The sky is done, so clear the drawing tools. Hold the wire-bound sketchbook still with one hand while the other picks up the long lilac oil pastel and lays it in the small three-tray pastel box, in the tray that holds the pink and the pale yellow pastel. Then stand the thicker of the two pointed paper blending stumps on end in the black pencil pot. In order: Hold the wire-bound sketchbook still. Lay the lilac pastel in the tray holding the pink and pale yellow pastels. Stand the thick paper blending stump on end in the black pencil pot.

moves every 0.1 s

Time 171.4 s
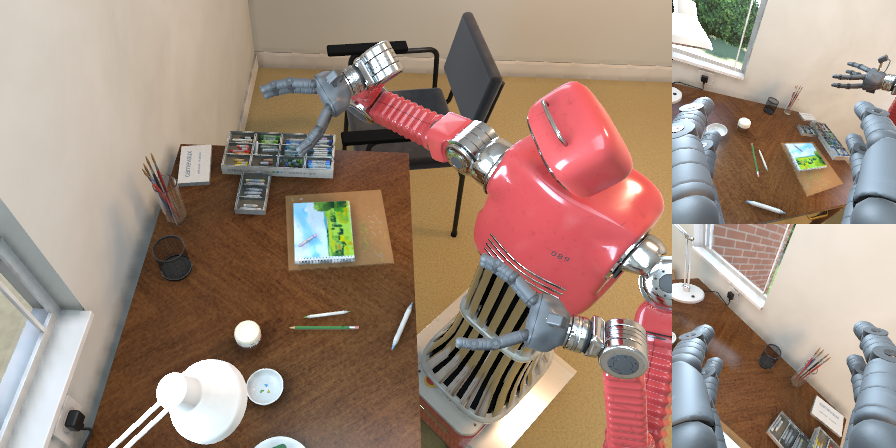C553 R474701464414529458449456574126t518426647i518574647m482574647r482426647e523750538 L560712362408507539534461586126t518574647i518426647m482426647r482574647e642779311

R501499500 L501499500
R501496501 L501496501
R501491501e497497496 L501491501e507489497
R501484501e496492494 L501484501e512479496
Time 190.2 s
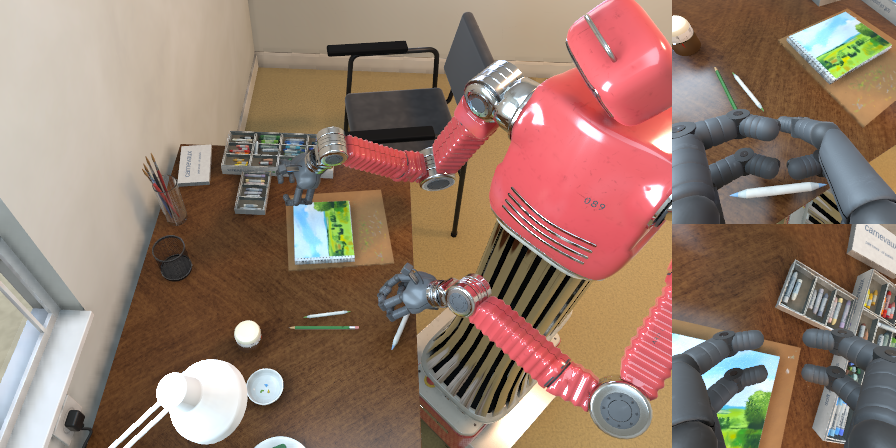C553 R470788488447584513467466588032t518476631i518524631m482524631r482476631e570777499 L530786408434564540551499586000t500500647i518488608m482489609r482511608e629747328

R526495452495488504500e524506491 L521482449500494499500
R520496449494488503500e517504490 L521482448500494499500
R514498448494488502500e509503487 L520483450499494499500
R510499447494489502500e506503484 L519483449499493499500
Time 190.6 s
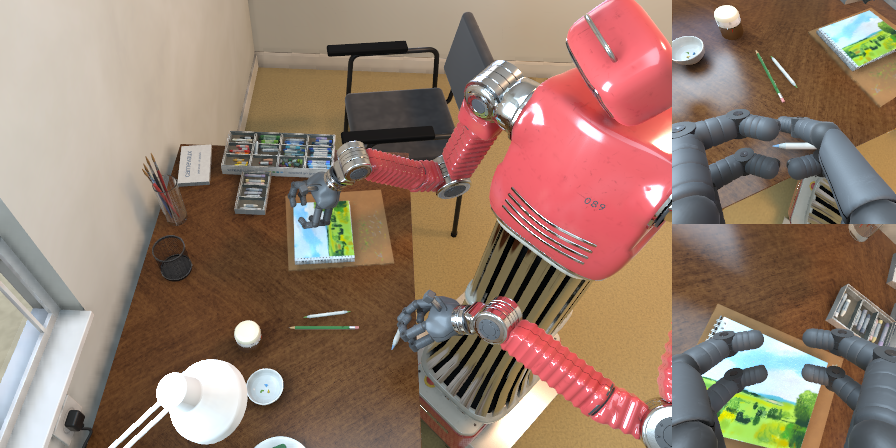C553 R478787466443582497454471584032t518476631i518524631m482524631r482476631e578779494 L539779386432565533544499590000t500500647i518488608m482489609r482511608e643740315

R510500446495489502500e505503483 L520484449500493499500
R512500445495490502500e506503483 L521483448500493499500
R515502448494490501500e508503483 L520485449499493499500
R518503449494490501500e510503484 L519484449499492499500
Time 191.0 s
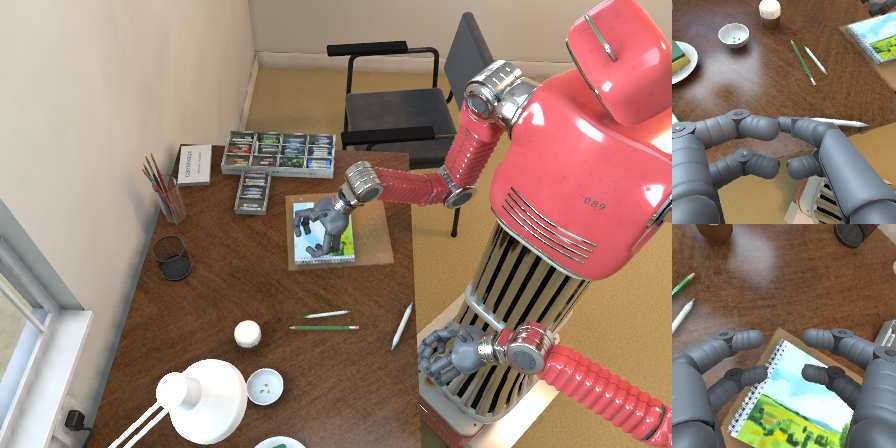C553 R483787443442580482443476578032t518476631i518524631m482524631r482476631e580781487 L547773364430566526534499594000t500500647i518488608m482489609r482511608e659730307

R522503451495491501500e512502485 L518486453500491499500
R525503452495491500500 L517487458500491499500
R528504454494491500500 L513490467499491499500
R532506455494491500500 L509492477499492499500
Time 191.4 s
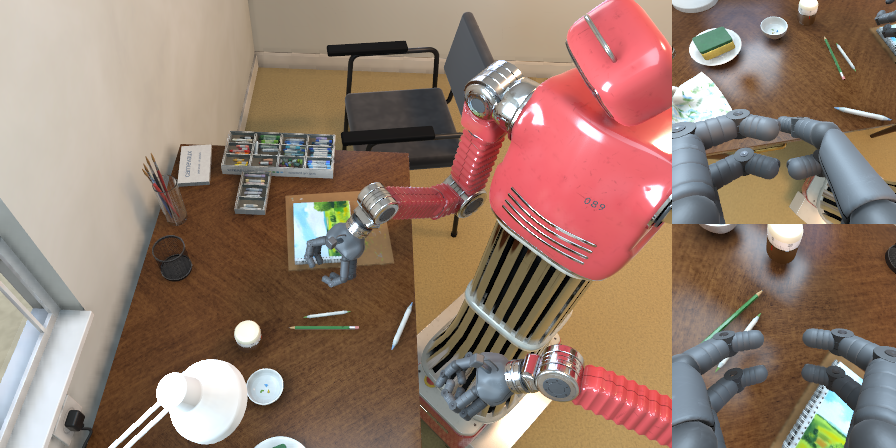C553 R493789422445577469433481572032t518476631i518524631m482524631r482476631e586781480 L554768346428567516522500598000t500500647i518488608m482489609r482511608e671723304

R535507458495490499500 L505496489
R539508461494489499500e522498499 L502498496500498500500
R541509466494489498500e523497506
R545511471493489498500e525496510
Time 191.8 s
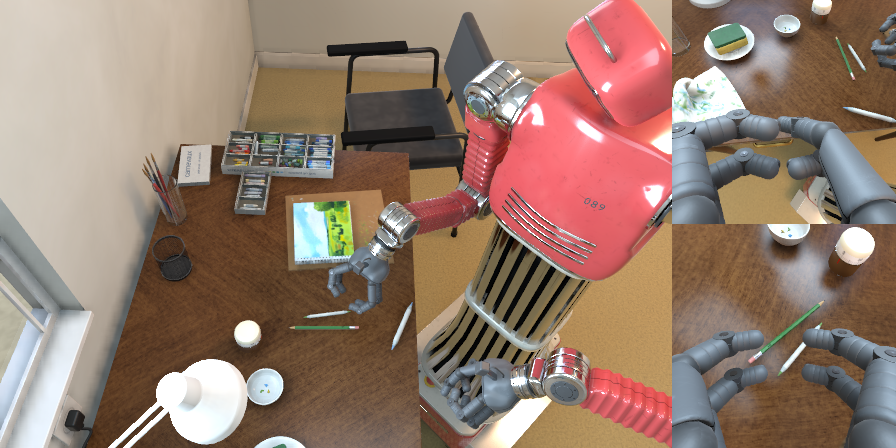C553 R509793405451575456423487563032t518476631i518524631m482524631r482476631e596781479 L555767342427567513517500598000t500500647i518488608m482489609r482511608e673722303

R547513478493488497500
R548515487493487497500
R548516502494487496500 L500498501
R547516515495489496500
